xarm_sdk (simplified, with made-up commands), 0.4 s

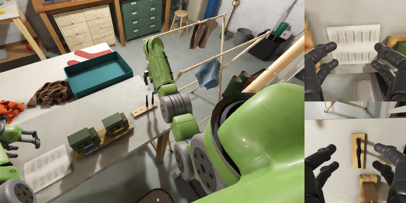R 594 -359 1017, 0 0 -100, -100 0 0, 66, tips 19 -41 147, 18 41 147, -18 42 146, -18 -41 147. L 587 299 1012, 0 -1 -100, -8 -100 1, 66, tips 18 41 147, 18 -41 147, -18 -41 146, -18 41 146. Base. Camera 108 -33 1620, 51 -34 -79, -54 -84 1
right.set_servo_cartesian([594.1, -359.0, 1016.8, 179.9, -0.3, -89.8])
right.set_gripper_position(447)
right.move_thumb(18.5, -41.1, 146.9)
right.move_index(18.4, 41.3, 146.5)
right.move_middle(-18.4, 41.7, 146.3)
right.move_ring(-18.4, -40.9, 146.5)
left.set_servo_cartesian([587.5, 299.2, 1012.3, 179.7, 0.3, -4.8])
left.set_gripper_position(445)
left.move_thumb(18.5, 41.3, 146.8)
left.move_index(18.4, -40.7, 146.5)
left.move_middle(-18.4, -40.8, 146.5)
left.move_ring(-18.4, 40.6, 146.3)
base.move(0.0, 0.0, 0.0)

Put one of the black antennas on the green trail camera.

right.set_servo_cartesian([585.1, -366.9, 1019.3, 180.4, 0.1, -89.9])
right.set_gripper_position(446)
right.move_thumb(18.5, -40.3, 147.0)
right.move_index(18.4, 41.0, 146.5)
right.move_middle(-18.4, 41.8, 146.3)
right.move_ring(-18.4, -41.2, 146.5)
left.set_servo_cartesian([578.9, 291.8, 1020.0, 180.1, -0.3, -4.9])
left.set_gripper_position(446)
left.move_index(18.4, -41.5, 146.4)
left.move_middle(-18.4, -41.4, 146.5)
left.move_ring(-18.4, 41.6, 146.3)
base.move(-1.2, -1.0, -0.1)
